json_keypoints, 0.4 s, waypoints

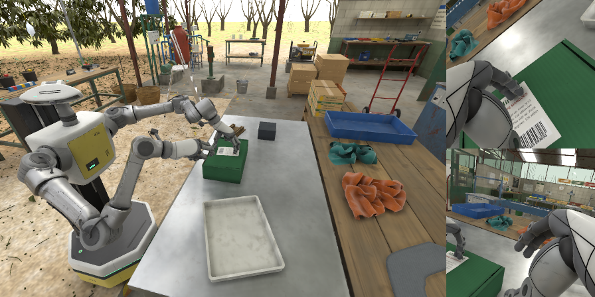R 714 -46 211, 27 56 -78, 89 16 42, 56, tips 13 15 134, 26 87 136, 7 86 136, -11 44 71. L 756 178 104, -5 0 -100, -100 -1 5, 91, tips 10 2 134, 25 -104 135, 7 -108 135, -11 -43 71. Base. Camera 956 -680 679, -20 81 -55, 97 23 -1
{"right": {"points": [681.7, -113.2, 304.7, 680.6, -52.5, 194.5, 748.0, -40.1, 226.6], "thumb": [12.7, 14.8, 133.9], "index": [26.0, 87.0, 135.5], "middle": [7.2, 86.4, 135.5], "ring": [-10.7, 43.6, 71.0]}, "left": {"points": [762.7, 177.5, 224.2, 700.7, 177.4, 107.4, 811.5, 178.1, 101.3], "thumb": [10.0, 1.6, 133.9], "index": [25.4, -103.6, 135.3], "middle": [6.5, -107.5, 135.4], "ring": [-10.6, -43.4, 71.4]}, "base": [0.0, 0.0, 0.000]}

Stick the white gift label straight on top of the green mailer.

{"right": {"points": [682.1, -112.5, 304.7, 681.1, -51.9, 194.5, 748.2, -39.5, 226.5], "thumb": [13.0, 15.1, 133.9], "index": [26.0, 87.1, 135.5], "middle": [7.1, 86.5, 135.5], "ring": [-10.7, 43.7, 69.6]}, "left": {"points": [714.2, 178.6, 218.7, 644.3, 178.0, 103.3, 767.7, 179.0, 94.8], "thumb": [9.2, 7.9, 133.9], "index": [25.3, -109.4, 135.2], "middle": [7.1, -115.9, 135.1], "ring": [-10.6, -43.3, 71.5]}, "base": [0.1, -0.1, 0.000]}
